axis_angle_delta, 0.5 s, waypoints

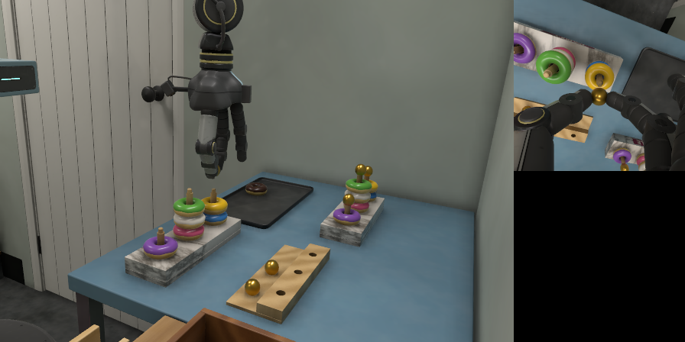R 716 77 151, 0 1 -100, -9 100 1, 16, tips 0 -21 175, 30 94 176, 0 18 177, -30 95 176. Camera 1001 -638 367, -26 92 -28, 96 28 5

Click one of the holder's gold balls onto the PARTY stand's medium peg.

position: 0.0 0.0 -1.2; rotation: 0.23 0.97 0.02 0.2; gripper: 0.1; thumb: 0.0 1.7 -0.7; index: 0.0 0.0 0.0; middle: 0.0 -2.6 -1.2; ring: 0.0 0.0 0.0
